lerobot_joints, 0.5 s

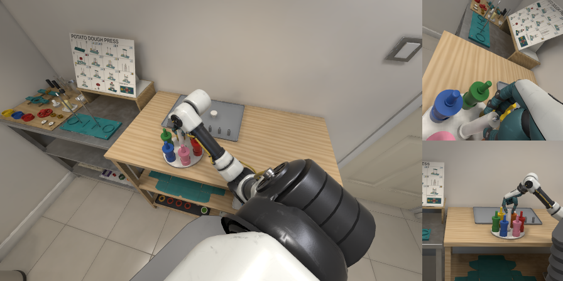R joints 16 19 118 22 -95 4, 482 -288 138, 0 1 -100, 99 12 0, 15, tips 11 29 124, 24 59 125, 4 59 126, -10 43 56, -22 42 51. Torso joints 400. Base. Head -44 50. Camera 53 -58 648, 45 -45 -77, -70 -72 1
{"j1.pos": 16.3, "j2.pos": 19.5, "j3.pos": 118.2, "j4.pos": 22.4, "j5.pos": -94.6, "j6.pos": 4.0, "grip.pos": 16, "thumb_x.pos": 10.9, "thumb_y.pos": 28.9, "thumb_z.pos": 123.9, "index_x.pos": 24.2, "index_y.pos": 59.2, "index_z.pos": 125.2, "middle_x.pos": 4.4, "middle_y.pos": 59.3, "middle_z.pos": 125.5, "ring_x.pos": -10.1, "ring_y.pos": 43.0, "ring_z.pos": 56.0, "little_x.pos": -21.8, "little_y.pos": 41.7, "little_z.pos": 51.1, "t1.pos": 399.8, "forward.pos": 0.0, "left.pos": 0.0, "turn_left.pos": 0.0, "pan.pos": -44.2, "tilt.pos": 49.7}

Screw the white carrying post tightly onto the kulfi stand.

{"j1.pos": 16.6, "j2.pos": 19.4, "j3.pos": 118.3, "j4.pos": 22.5, "j5.pos": -95.2, "j6.pos": 3.8, "grip.pos": 22, "thumb_x.pos": 11.8, "thumb_y.pos": 25.4, "thumb_z.pos": 124.0, "index_x.pos": 24.2, "index_y.pos": 63.1, "index_z.pos": 125.0, "middle_x.pos": 4.2, "middle_y.pos": 63.0, "middle_z.pos": 125.8, "ring_x.pos": -10.4, "ring_y.pos": 42.4, "ring_z.pos": 56.2, "little_x.pos": -21.4, "little_y.pos": 41.7, "little_z.pos": 51.2, "t1.pos": 399.8, "forward.pos": 0.1, "left.pos": 0.1, "turn_left.pos": 0.0, "pan.pos": -44.1, "tilt.pos": 49.7}
